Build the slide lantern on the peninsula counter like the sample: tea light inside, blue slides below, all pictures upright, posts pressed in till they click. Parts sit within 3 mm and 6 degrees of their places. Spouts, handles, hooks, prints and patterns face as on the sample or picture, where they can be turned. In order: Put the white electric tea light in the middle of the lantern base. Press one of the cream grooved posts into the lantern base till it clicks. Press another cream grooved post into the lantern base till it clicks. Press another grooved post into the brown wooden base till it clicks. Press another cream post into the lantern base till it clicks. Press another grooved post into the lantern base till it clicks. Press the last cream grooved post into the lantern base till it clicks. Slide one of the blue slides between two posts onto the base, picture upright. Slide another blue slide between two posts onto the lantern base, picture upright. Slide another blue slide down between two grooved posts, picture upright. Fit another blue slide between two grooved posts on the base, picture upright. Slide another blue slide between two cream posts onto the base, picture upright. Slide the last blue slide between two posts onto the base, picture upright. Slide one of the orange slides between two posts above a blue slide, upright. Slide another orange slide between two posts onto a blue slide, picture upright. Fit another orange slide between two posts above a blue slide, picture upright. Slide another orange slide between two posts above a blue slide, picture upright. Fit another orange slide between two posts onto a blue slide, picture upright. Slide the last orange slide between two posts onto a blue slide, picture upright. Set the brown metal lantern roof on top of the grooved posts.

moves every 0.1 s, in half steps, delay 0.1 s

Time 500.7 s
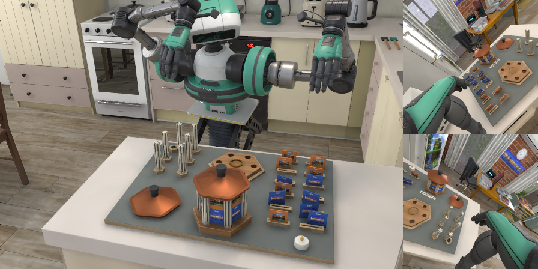C528 R479606560500600500455500411096t515488623i521606624m504606625r487607622l472604602e425582632 L586607529500600499545501590096t515512623i521394624m504394625r487393622l472396602e625628589

hold
Lm500502500
Li498500500m500519499r500511501l500502501
Li496500500m500544485r500542494l502524507
Li495500500m502554462r502563467l506554496
Lm502540457r503549448l507560468
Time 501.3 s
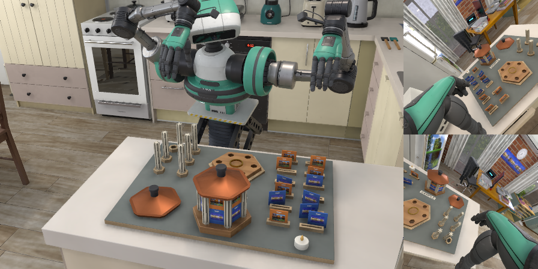C528 R479606560500600500455500411096t515488623i521606624m504606625r487607622l472604602e425582632 L586607529500600499545501590080t515512623i517394624m504440608r488439612l474425609e625628589

Li498500500m502516470r502522458l505537455
Ll501510466
Lm500501494r500500496l500500486
Lm500500496r500500498l500498495
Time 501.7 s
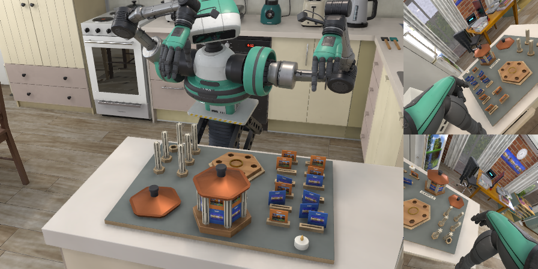C528 R479606560500600500455500411096t515488623i521606624m504606625r487607622l472604602e425582632 L586607529500600499545501590072t515512623i515395624m506456578r490461571l478462564e625628589

Rm500498500 Lm500500497r500500498l500499497
Ri498500500m500481499r500489501l500498501 Lr500500498l501500498
Ri496500500m500456485r500458494l502476507 Lr500500498
Ri495500500m502446462r502437467l506446496 Lr500500498l500500499
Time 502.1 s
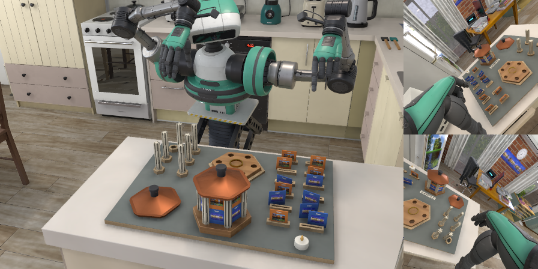C528 R479606560500600500455500411096t515488623i520606624m504593625r487599622l472602604e425582632 L586607529500600499545501590072t515512623i515394624m506456575r490461568l479461560e625628589

Rm502460457r503451448l507440468
Ri498500500m502484470l505463455 Lr500499499
Rl501490466 Lr500499499
Rm500499494l500500486
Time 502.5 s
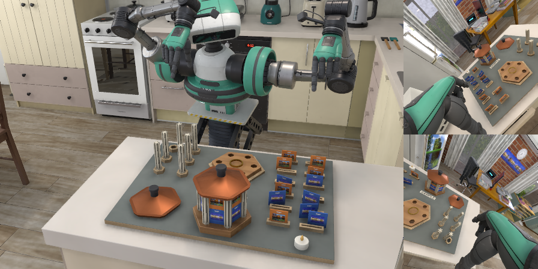C528 R479606560500600500455500411072t515488623i516605624m506544580r490540572l479538570e425582632 L586607529500600499545501590072t515512623i515394624m506456575r490460567l478461559e625628589

Rm500500496r500500495l500501494
Rm500500497 B502505500
Rr500500498 B507517502
Rr500500499 B513532503
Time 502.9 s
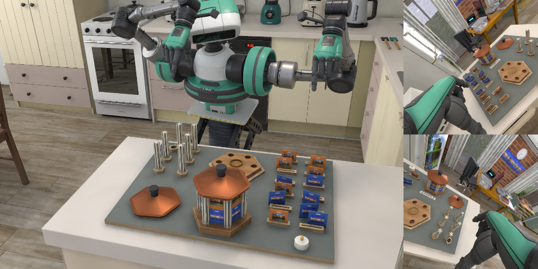C528 R480606560500600500455500411072t515488623i515606624m506544575r490540567l479539560e425582631 L586607529500600499545501590072t515512623i515394624m506456575r490460566l478461559e625628588

B517544504
B518548504
B517545504
R498498504 B513532503
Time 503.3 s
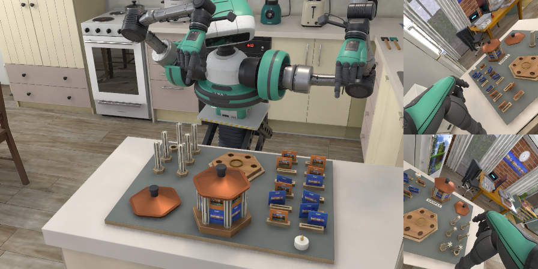C528 R494607544500600500456500410072t515488623i515606624m506544575r490540566l479539560e436582618 L601608514500600500543500590072t515512623i515394624m506456575r490460566l478461559e637628577

B506516501
hold
hold
hold
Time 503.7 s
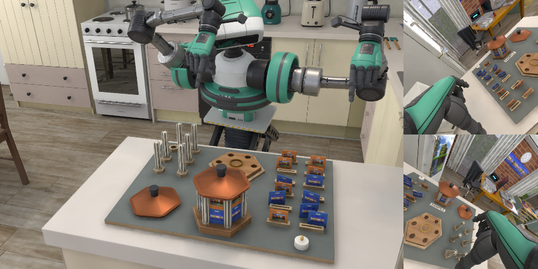C528 R499606540500600500456500410072t515488623i515606624m506544575r490540566l479539560e443582611 L606608510500600500543501590072t515512623i515394624m506456575r490460566l478461559e644628571

hold
hold
hold
hold
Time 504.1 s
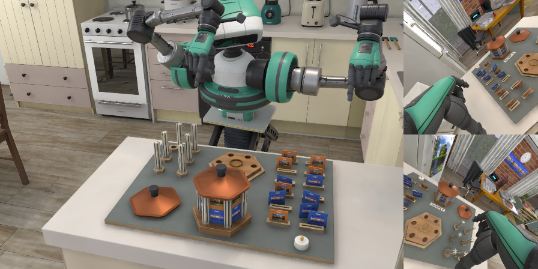C528 R499606540500600500456500410072t515488623i515606624m506544575r490540566l479539560e443582611 L606608510500600500543501590072t515512623i515394624m506456575r490460566l478461559e644628571

hold
hold
hold
R483492510t500505501i500496501 L492502485500498500500
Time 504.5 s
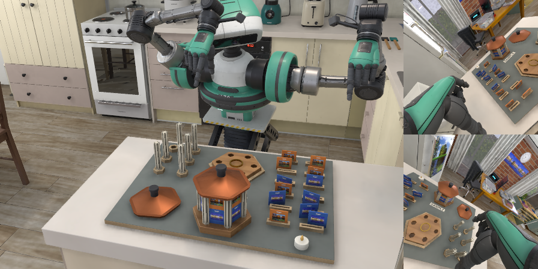C528 R498606540500600500456500410072t515488623i515606624m506544575r490540566l479539560e443582611 L605607511500600499543501590072t515512623i515394624m506456575r490460566l478461559e644628571

R461486525t500510502i500490502 L480506468500496500500
R430486542t500512501i500489501 L464520448500494500500
R409492553t500513500i500487500 L454534433500492500500
R400498558t500510500i500489500 L451544421500488500500
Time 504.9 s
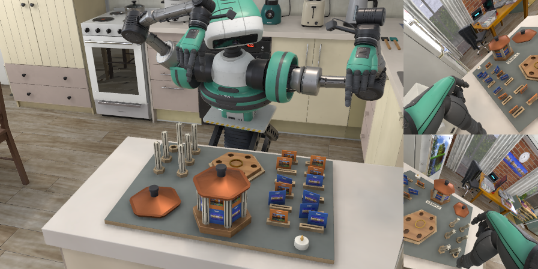C528 R489604546500600500456500410055t515499625i515594626m506544575r490540566l479539560e437583616 L601610503500600500541500591072t515512623i515394624m506456575r490460566l478461559e642627568

R402500558t500503500i500496500 L448548417500488500500
R402500558t501518499i501481499m500500497r500501498l500500498e438534576 L448552417498488500500e481486472
R402500558t500504500i500498500m500500499r500501500l501500500e445536579 L450552419498488500500e479482474
R402500560502500500500t500514499i500487499m500500499r500500499l500500499e451542578 L451550421498486500500
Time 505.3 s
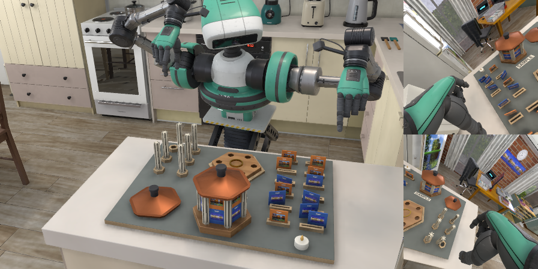C528 R469604557500600500456500410032t516514625i516577625m506544573r490540565l478539559e422589630 L591620486500600500533500594072t515512623i515394624m506456575r490460566l478461559e638625562

R402504560t499494500i499508500m500500501r500500501l500500501e456548576 L448554419498486500500
R400502558m500500501e462550575 L448554417498488500500e465478462
R400502556e470548574 L450554417498488498500
R402504558 L450552419498488500500
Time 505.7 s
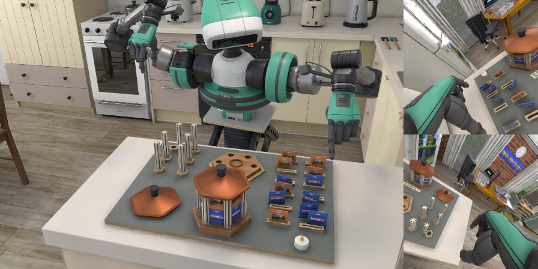C528 R447605571501600500456501410039t515510625i515584625m506544574r490540566l479539560e411601649 L579631468500600500524500597072t515512623i515394624m506456575r490460566l478461559e630619553

R402506560 L448556419498488500500
R402506560 L448556419498488500500e441472459
R404506557 L450556417498488500500e433472457
R411506552 L450554419498486500500e423474457
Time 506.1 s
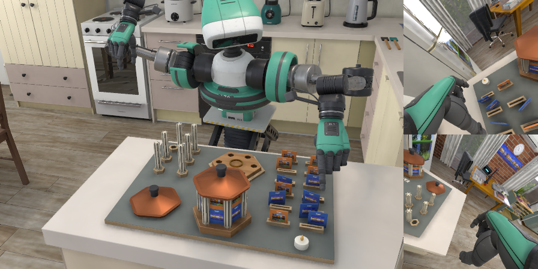C528 R429606581501600500456501410040t515509624i515585625m506544574r490540566l479539560e409610660 L570641453501600501517499599072t515512623i515394624m506456575r490460566l478461559e621616546

R425508545 L451558421498486500500t500497501i500502501e414486456
R453514528 L453558421498488500500t500492502i500508502e406498456
R477518513e502514514 L455558423498488500500t500489501i500512501e398518457
R494514503e501508508 L460558434498490500500t500488500i500511500
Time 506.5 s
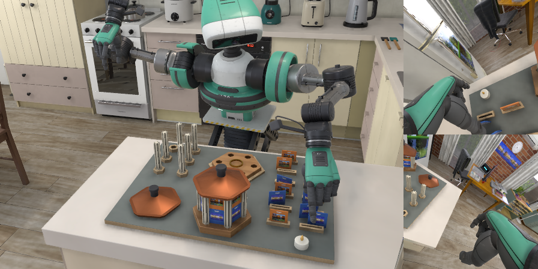C528 R416609589501600501456501410040t515509624i515585625m506544574r490540566l479539560e409618670 L560654435501600501507499600060t515504625i515404626m506456575r490460566l478461559e599614535

L468556449498490500500t500490500i500507499
L483542472t500490500i500508500
L495528491t500492500
L502514500t500489500i500511500m500500498r500500499l501500499
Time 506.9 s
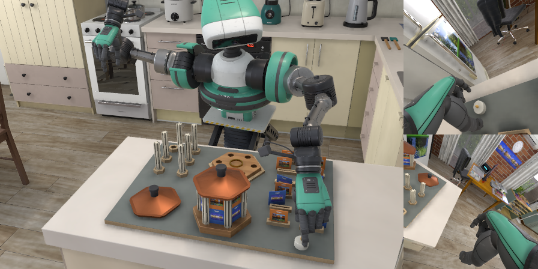C528 R415610589501600501456501410040t515509624i515585625m506544574r490540566l479539560e409619670 L555662428501600501503499600043t515493625i515413626m506456575r490460566l478461559e588619531

Lt499500500i500500499m500500499r500500499l501500500
Lt500497500i500503500r501500500
Lt501489499i501512499r500500499
Lt502472495i502529495m500500497r500500497l500500498
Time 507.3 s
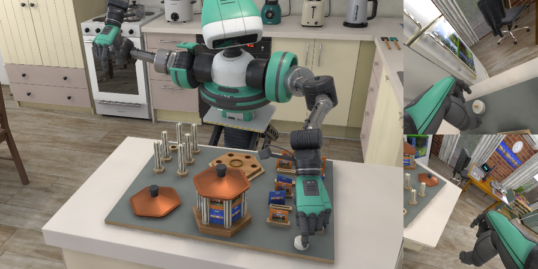C528 R416610589501600501456501410040t515509624i515585625m506544574r490540566l479539560e409619670 L555664428501600500503500600035t515487625i515419626m506456573r491460566l479461559e588619531

L500498500t500501500i499499500m500500501r499500500l500500501
Ll500500501
Lm500500502r500500502
hold
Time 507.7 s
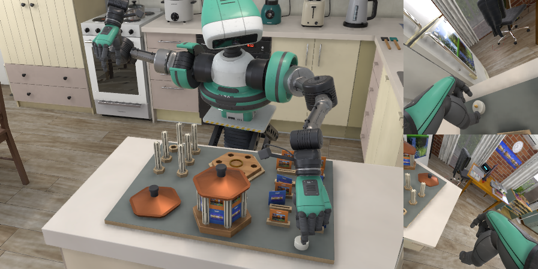C528 R416610589501600501456501410040t515509624i515585625m506544574r490540566l478539560e409619670 L555663428501600500503500600028t515483624i515423625m506456574r490460566l479461559e588619531

hold
hold
L504514502
L506528503t500495500i500503500
L508536503t500493500i500505500
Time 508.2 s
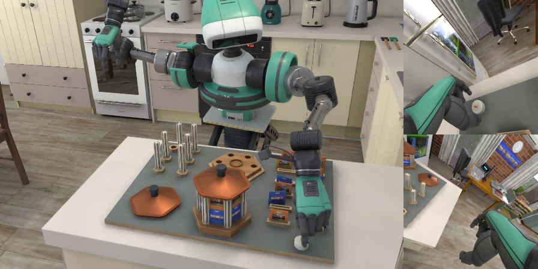C528 R416610589501600501456501410040t515509624i515585625m506544574r490540566l479539560e409619670 L556665428501600500503500600032t515486625i515421626m506456574r490460566l479461560e589619531

L504530502i500506500e506502501
L500518502t500495500i500506500
L498506502t500496500i500506500
Lt500496500i500506500
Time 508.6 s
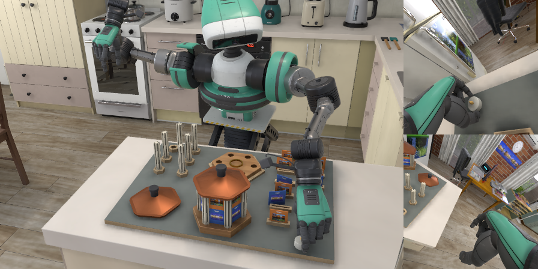C528 R416610589501600501456501410040t515509624i515585625m506544574r490540566l478539560e409619670 L556670429501600500503500600021t515478625i515428626m506456574r490460566l479461560e590620531

Lt500496500i500506500
Lt500499500i500502500
Lt500495499i501506499m500500499r500500499l500500499
Lt500493498i501508498m500500497r500500497l500500497
L500488502l501500497
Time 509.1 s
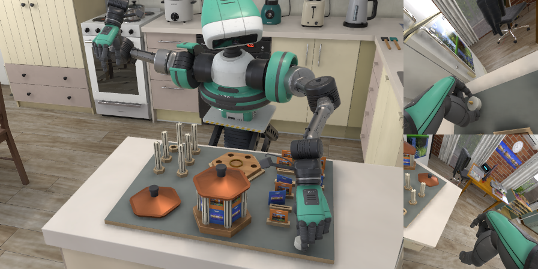C528 R416610589501600501456501410040t515509624i515585625m506544574r490540566l478539560e409619670 L556670429501600500503500600018t515476625i515431626m506456574r490460566l479461559e590620531

L498464504t501491498i501509498m500500497r500500497
L492442519m500500497r500500497l501499498
L481430544m500500497l500500498
L474438573m500500497r500500497l500500498
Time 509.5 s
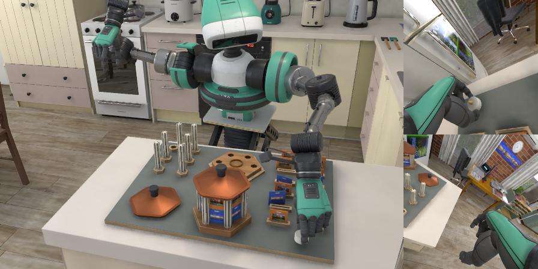C528 R416610589501600501456501410040t515509624i515585625m506544574r490540566l478539560e409619670 L556665430501600500503500600017t515476624i515432626m506456570r490460562l479461556e591618532

L468454592m500500497l500500498
L463474601
L462486603m500499498r500499499l500499499
L460492605
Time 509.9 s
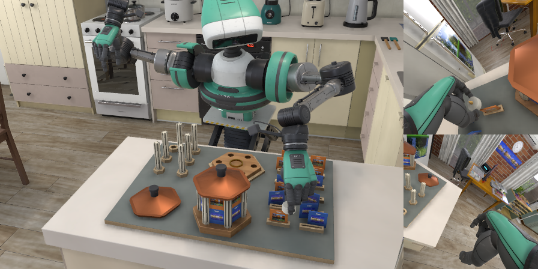C528 R416610589501600501456501410040t515509624i515585625m506544574r490540566l478539560e409619670 L550655447501600499503501600017t515476624i515432626m506456566r490460559l479460554e604609538

L460494607
L460498607m500500499r499499499l500499499
L462502607e522496514
L462504605e515498510
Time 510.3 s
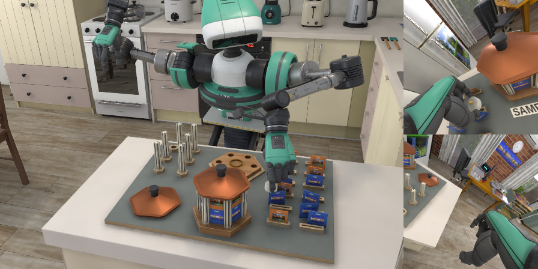C528 R416610589501600501456501410040t515509624i515585625m506544574r490540566l479539560e409619670 L542654468501600498503502600017t515476624i515432626m506455565r490459558l478459553e612607543

L460504605e507494507
L460506605e498490504
L460506605e494486503
L462510607502500498500e488484499
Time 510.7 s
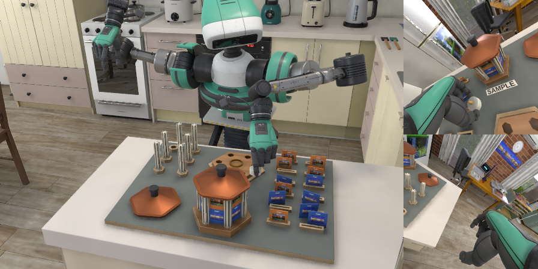C528 R416610589501600501456501410040t515509624i515585625m506544574r490540566l478539560e409618670 L533655491501600498502502600017t515476624i515432626m506455564r490459558l478459552e614605545

L462512607
L463518597
L469526582
L478530557
